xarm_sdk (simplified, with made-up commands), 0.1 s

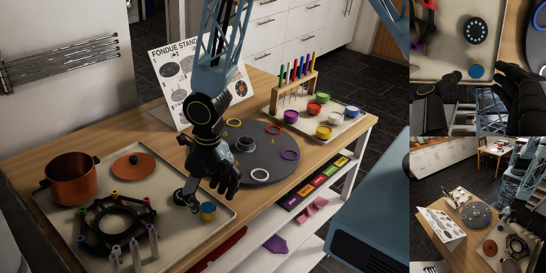R 505 135 75, 0 -3 -100, -9 -100 3, 70, tips 0 -47 176, 30 45 178, 0 46 178, -30 45 178. Camera 71 637 727, 55 -61 -57, -74 -67 0
arm.set_servo_cartesian([504.9, 135.2, 74.6, 178.4, -0.1, -5.0])
arm.set_gripper_position(390)
arm.move_thumb(0.0, -47.4, 176.3)
arm.move_index(30.3, 44.9, 177.9)
arm.move_middle(0.0, 45.8, 178.2)
arm.move_ring(-30.3, 45.3, 177.8)

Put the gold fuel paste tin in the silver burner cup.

arm.set_servo_cartesian([505.1, 136.7, 67.4, 178.4, -0.1, -5.0])
arm.set_gripper_position(393)
arm.move_thumb(0.0, -47.8, 176.4)
arm.move_index(30.3, 44.7, 177.9)
arm.move_middle(0.0, 46.5, 177.8)
arm.move_ring(-30.3, 45.6, 177.8)
